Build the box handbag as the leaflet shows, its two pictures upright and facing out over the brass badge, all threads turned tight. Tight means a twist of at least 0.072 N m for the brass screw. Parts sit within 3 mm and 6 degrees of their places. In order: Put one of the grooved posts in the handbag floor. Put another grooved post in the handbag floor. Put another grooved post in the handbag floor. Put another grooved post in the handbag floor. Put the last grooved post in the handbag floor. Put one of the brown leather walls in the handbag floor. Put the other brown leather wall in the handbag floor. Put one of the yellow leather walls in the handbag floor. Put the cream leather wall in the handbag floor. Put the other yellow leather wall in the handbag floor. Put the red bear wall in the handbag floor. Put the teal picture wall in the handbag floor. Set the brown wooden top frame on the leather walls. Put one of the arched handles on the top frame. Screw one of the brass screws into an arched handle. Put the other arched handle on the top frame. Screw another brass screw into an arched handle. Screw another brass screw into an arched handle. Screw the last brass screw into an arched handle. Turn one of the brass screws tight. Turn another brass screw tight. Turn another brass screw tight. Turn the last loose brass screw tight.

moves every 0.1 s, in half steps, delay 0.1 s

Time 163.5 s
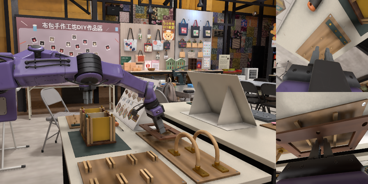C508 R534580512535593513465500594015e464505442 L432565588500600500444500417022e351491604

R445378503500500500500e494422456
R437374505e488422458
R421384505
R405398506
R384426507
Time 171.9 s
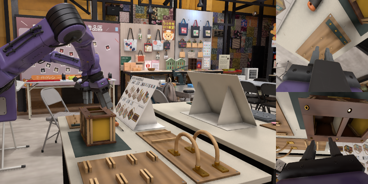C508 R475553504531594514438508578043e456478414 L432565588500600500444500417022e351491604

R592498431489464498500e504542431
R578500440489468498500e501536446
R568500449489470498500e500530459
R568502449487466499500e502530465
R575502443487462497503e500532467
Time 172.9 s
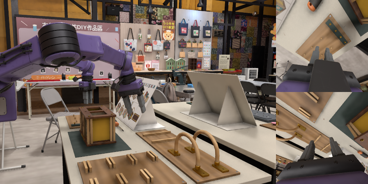C508 R510554478525596513408519533050e456492397 L432564588500600500444500417022e351490604

R606508419485450497503e508528498
R606508417485450497500e510526506
R606508419483452498500e512524518
R605506421485452497500
R599506425485454497500
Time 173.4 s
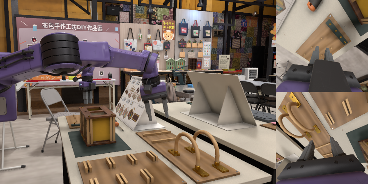C508 R531555462521597511402521498053e459497399 L432564588500600500444500417022e351491604

R589504433487460497500
R577504442489464497500
R560502457491470496500
R543504467491476498500
R532508478493482498500
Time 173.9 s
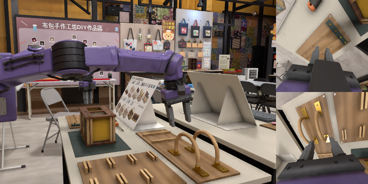C508 R547556450519598509407521471053e462501406 L432564588500600500444500417022e351491604

R524514482
R518518488
R511520493
R506516499
hold
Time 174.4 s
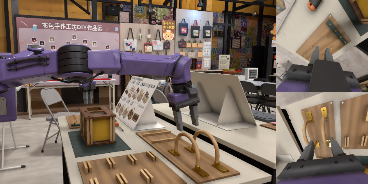C508 R551559446519598508409521465053e463503409 L432564588500600500444500417022e351491604

hold
hold
hold
R498508499
R498518499500502500500
R496534499
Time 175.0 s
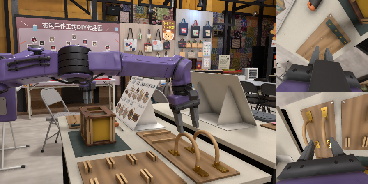C508 R551561447520598508409521465053e463503409 L432564588500600500444500417022e351491604

R496544501
R498542500500502500500
R498534500
hold
hold
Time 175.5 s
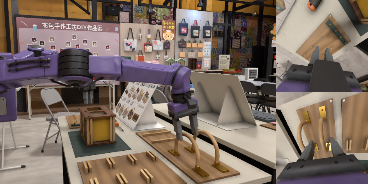C508 R550568447519598507408521466053e463505409 L432564588500600500444500417022e351491604

hold
R500500500500500500460
R500500500500500500460
R500500500500500500460
R500500500500500500483
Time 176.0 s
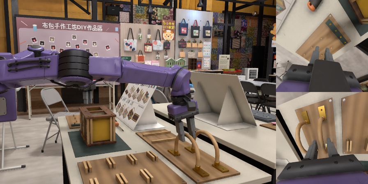C508 R550569447520598507408521466014e463505409 L432564588500600500444500417022e351491604

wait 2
R500490500
R497480503e496498493
R482462511
R464448523
R439438537
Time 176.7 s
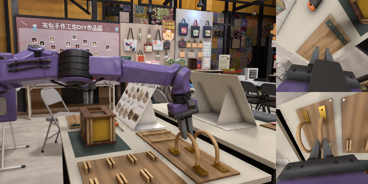C508 R549566447519598507408521466014e463504407 L432565588500600500444500417022e351491604

R416436551
R400436561
R392438565e476466459
R389438568e480470470
R389438568
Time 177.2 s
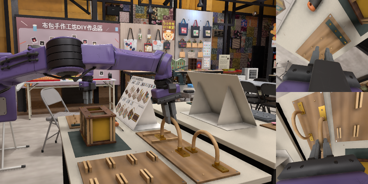C508 R533554458520598507408521466014e458497398 L432564588500600500444500417022e351491604

R389438570
R389438570
R389438570500498500500
R389440568e490462509
R387442568e491462514
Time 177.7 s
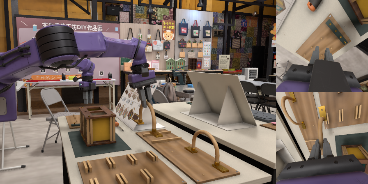C508 R511542472520598507408522466014e455489397 L432564588500600500444500417022e351491604

R387446570e493460522
R384456573e492456527
R382468574e494456536
R378482575e496458542
R378492575
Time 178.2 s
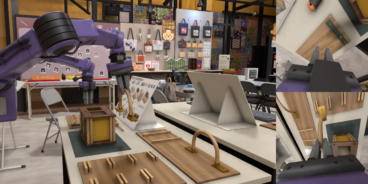C508 R489533486520598507409522466014e454481402 L432564588500600500444500417022e351491604

R378496575500498502500
R378498575
R378498575e490456570
R380498574e487458575
R389498570e485462576
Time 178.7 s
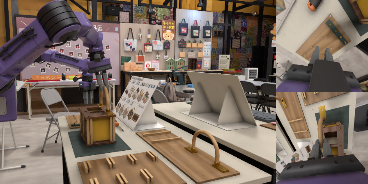C508 R465532501520598507409521465014e452472414 L432564588500600500444500417022e351491604

R400500563e484466572
R418504551
R435510538
R459512524
R477514514
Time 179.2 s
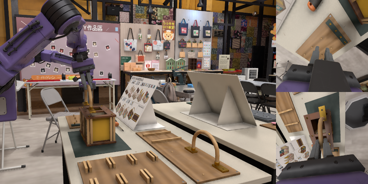C508 R448533512520598507409521465014e449467426 L432564588500600500444500417022e351490604

R491512506
hold
hold
hold
hold
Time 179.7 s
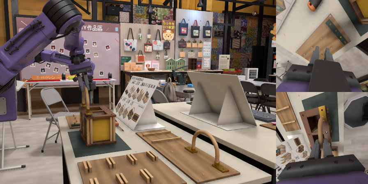C508 R446535513519598508409521465014e449467427 L432564588500600500444500417022e351491604

R498500499
R496504499
R496506499498502500500
R496510501
R498510500
R498512500
hold
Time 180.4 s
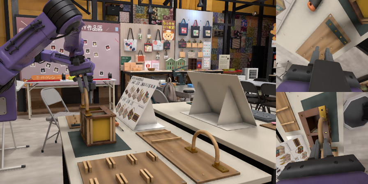C508 R445537513519598507408520466014e450467428 L432564588500600500444500417022e351490604

hold
R500506500
hold
hold
R500498500500500500500
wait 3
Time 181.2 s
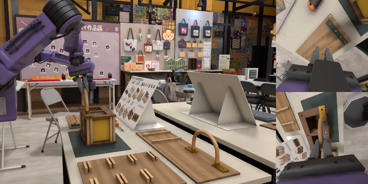C508 R445537513519598506408520466014e449467429 L432565588500600500444500417022e351491604

R500500500500500500540
hold
hold
hold
hold
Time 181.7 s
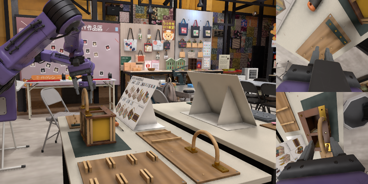C508 R445537513519598506408520466054e449467429 L432564588500600500444500417022e351491604

hold
R500492500 L505504495
R500482500 L510510489
R504462499 L523522478
R509446496502500500500 L534534469
R529444485 L549548455
R552454475503500497500e504506458 L559558447
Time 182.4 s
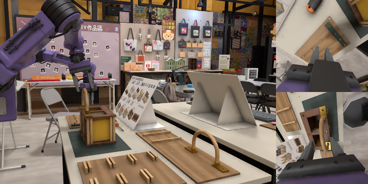C508 R446531513520598507408521466054e448465426 L435568585500600500444500417022e358491602

R570474467503500495500 L563562444
R578490465 L561560444
R572502466501500494500 L547556458e562526477
R566508468501500494500 L534550469e545526483
R572516466502500491500 L517540484e527524492
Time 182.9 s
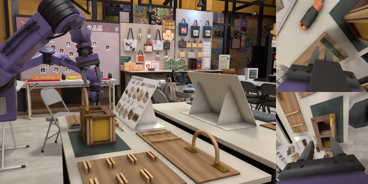C508 R459527507522597508409524466054e450468418 L447580575500600500444500417022e372495597

R589520458504500491500 L508528492e514518497
R607526450504500491500 L503516497
R622528442503500489500
R629532438503500489500e517556444
R632532440503500487500e516558447
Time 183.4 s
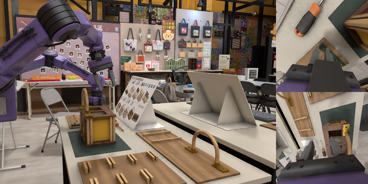C508 R478532498528595511411530466054e453477407 L448584573500600500444500417022e374497597

R633532439503500489500
R633532437503500489500
R635532437505500488500
R633530437505500486500
R633530439505500486500e508546475
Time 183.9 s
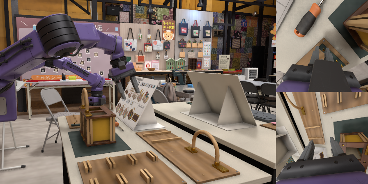C508 R504538485534593513413537467054e455487399 L448584573500600500444500417022e374497597

R633530439505500486500
R633532439505500486500
R633532437505500486500
R633530437505500486500
R633528437505500486500
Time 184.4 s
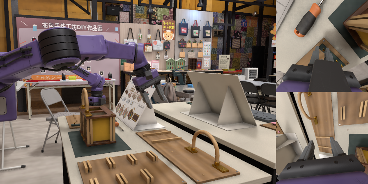C508 R531544473542590516416545468054e457495397 L448584573500600500444500417022e374497597

R633528439505500486500e520536524
R632528440505500486500
R624528443505500488500
R613524450503500489500
R595520459503500489500
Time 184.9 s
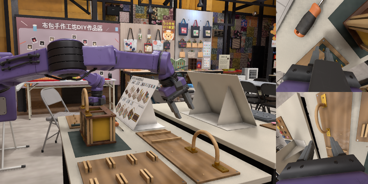C508 R556551461548586519420551469054e461501404 L448584573500600500444500417022e374497597

R576516467
R558518476502500493500
R543520483503500495500
R529522491
R516522496
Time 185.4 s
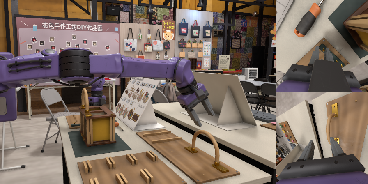C508 R570555454551583520422555470054e464506412 L448584573500600500444500417022e374497597

hold
R502508501
hold
R500502500
hold
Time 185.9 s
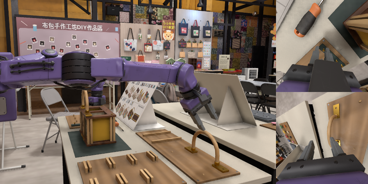C508 R571557454552583520423556470054e464507413 L448584573500600500444500417022e374497597

hold
R494504501500498498500 L495506495
R490508502 L490510492
R490522502500496498500 L490516492
R492536502 L492518494
R496548501
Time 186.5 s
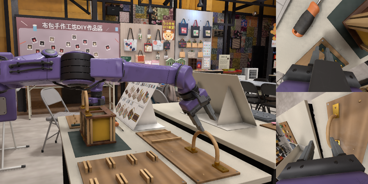C508 R570559454552583521424556469054e464507410 L447586572501600500444500417022e374497597

R499550502 L498510499
R500542502
R500530500
hold
hold
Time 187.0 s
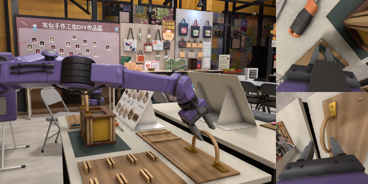C508 R570568455552583521424556468054e464510411 L447588572500600500444500417022e374498597

hold
R498502500500500500460 L500500500500500502478
R498500500500500500460
R500500500500500500460
R500500500500500500476
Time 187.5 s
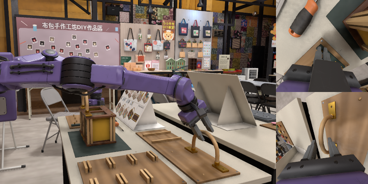C508 R570568455552582521424557469015e464510411 L447588572500600500444500417008e375498596

R500500500
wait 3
R498490500
R495480503e498498490
R480464513
R459452526
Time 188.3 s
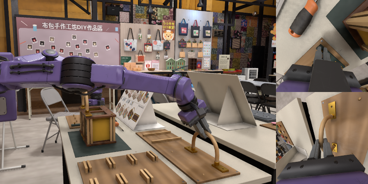C508 R569567455552583521424556468014e464510410 L447588572499600500444500417008e375498596

R431448547
R408450561
R392454573500502502500
R385456577e481464463
R381458580
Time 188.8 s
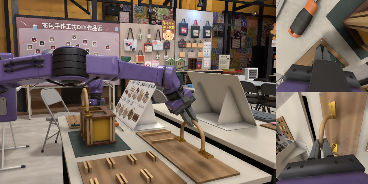C508 R555558465553582521424557469014e460501401 L447588572499600500444500417008e375498596

R379458580
R379456580
R379456580500500500500e492468500
R379456580e496470509
R379456580
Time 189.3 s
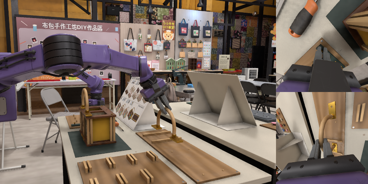C508 R531549481552583520423556470014e458495399 L447588572499600500444500417008e375498596

R381456580
R379458580
R381458580500502500500
R379458580e498452552
R381458580
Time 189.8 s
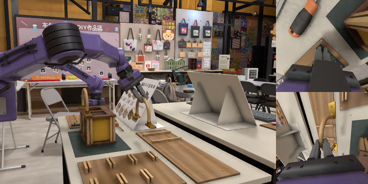C508 R508541496553583520423556470014e457486406 L447588572499600500444500417008e375498596

R379458580
R379462580
R381466580e484444578
R388474574e482452578
R397482568500500502500e481460575
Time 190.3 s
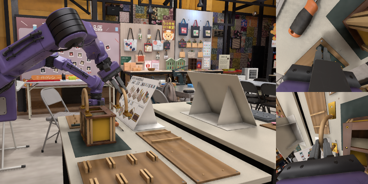C508 R485534512553583520423556470014e455475420 L447588572499600500444500417008e375498596

R415490555e480468564
R433500545e484478553
R458508529
R477514516
R491512504
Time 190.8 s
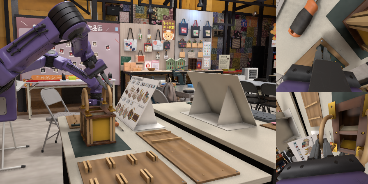C508 R470533522552583520422556471014e452471430 L447588572500600500444500417008e375498596

R496508501
hold
hold
hold
hold
R500502500
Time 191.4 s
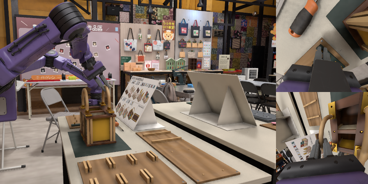C508 R469534523552583520422556471014e452471431 L447588572500600500444500417008e375498596

R500506500499500502500
R500510500
R500510500
R500510500
R500510500
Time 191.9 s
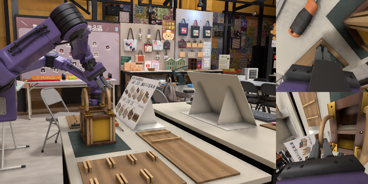C508 R470536523551584519422555470014e453472431 L447588572500600500444500417008e375498596

hold
hold
hold
R502500500500500500500
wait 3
R500498500
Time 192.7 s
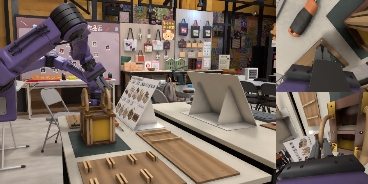C508 R469536523551584519422555470014e453471432 L447588572500600500444500417008e375498596

hold
hold
hold
R500498500500500500540
R500500500
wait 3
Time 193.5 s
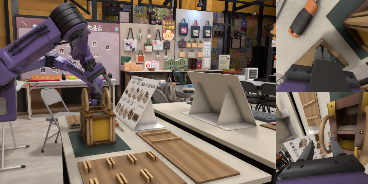C508 R469536523551584519422555470054e453471432 L447588572500600500444500417008e375498596

hold
R500494498 L500488500
R501484498 L502476500
R501466496500502500500 L505448495
R501450494500502502497 L509426487
R502444483499498502500 L520400473e501458485
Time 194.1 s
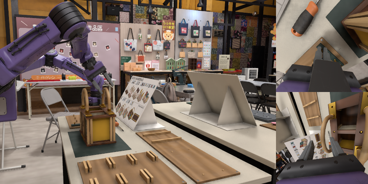C508 R470533523551584519422555470051e452470431 L447582571500600500444500417008e374494596

R501450471497494505500 L530386456
R504464458496492507500 L542376443
R505480453494492508496e506510449 L547376437500500500500
R506492455494492508500 L550376433
R504500458494492508496 L551378430e535454442
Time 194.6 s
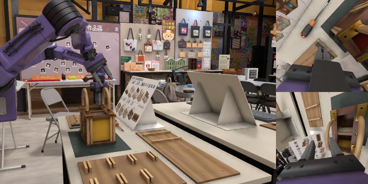C508 R470526515547586519421551465047e451470422 L455558561500600500444500417008e378484589

R504508448493488512500 L553378428e540456435
R508516430489486515495 L554382425e545462430
R510524405486482518500 L560394416e552468418
R514530386484478520494 L563406405500502500500e558478408
R512534372483476523500 L558424391
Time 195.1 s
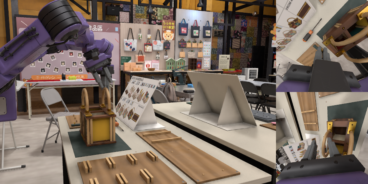C508 R472529501537592517421540454032e453476408 L466536546500600500444500417008e387477574

R513534365483474525495 L549436377
R512534363482474527500 L536454368
R512534361482474527495 L526470360
R512534363481474525500e470570409 L522492359e538512402
R513532365481474525496e466570420 L519516366e536524409
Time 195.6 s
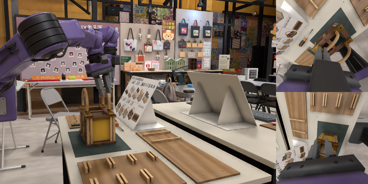C508 R474535474518598511426521436022e448489386 L473526520500600501444500417008e397475553

R511530376481476523500 L517546383e534534426
R512526388482478521500 L514572404
R509520407486482518500 L510594430
R507516426489486513497 L506604449
R506512447492490510500 L505600468
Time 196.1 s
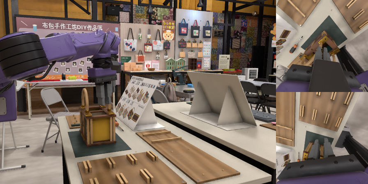C508 R476540453503600503434504425015e442499375 L476540501499600500444500417008e403482541

R506508464493494506500 L504586483
R504504481495496503500 L502564493
L500544498
R500500498
L498512500
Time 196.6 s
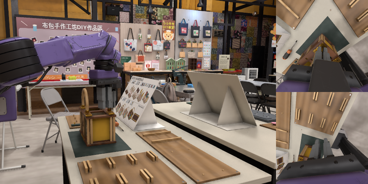C508 R477542448500600500437500423015e441501373 L477553499500600500444500417008e404487540

hold
hold
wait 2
L502500500
L504504499
L506508499
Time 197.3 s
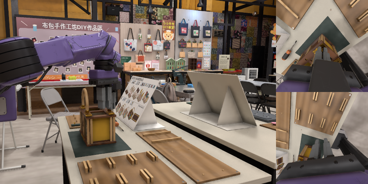C508 R477542448500600500436500423015e441501373 L477553499500600500444500417008e405487540

L506512499e504516501
L504514499500500498500
L500500500e499496502
hold
hold
